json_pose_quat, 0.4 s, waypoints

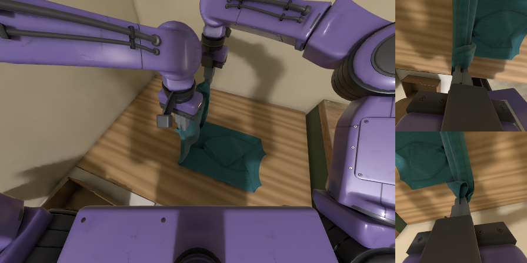R 554 -41 285, 1 3 -100, 39 92 3, 3. L 350 43 281, 1 3 -100, -42 -91 -3, 4. Base. Head 0 58. Camera 119 0 608, 53 0 -85, 0 -100 0
{"right": {"position": [0.554, -0.041, 0.285], "rotation": [0.004, 0.201, 0.979, 0.014], "gripper": 0.003}, "left": {"position": [0.350, 0.043, 0.281], "rotation": [0.015, -0.976, 0.217, -0.002], "gripper": 0.004}, "base": [0.000, 0.000, 0.000], "head": [0.001, 1.011]}

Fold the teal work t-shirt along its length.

{"right": {"position": [0.556, -0.006, 0.285], "rotation": [0.004, 0.170, 0.985, 0.016], "gripper": 0.000}, "left": {"position": [0.347, 0.065, 0.281], "rotation": [0.018, -0.982, 0.186, -0.002], "gripper": 0.000}, "base": [0.000, 0.000, -0.042]}
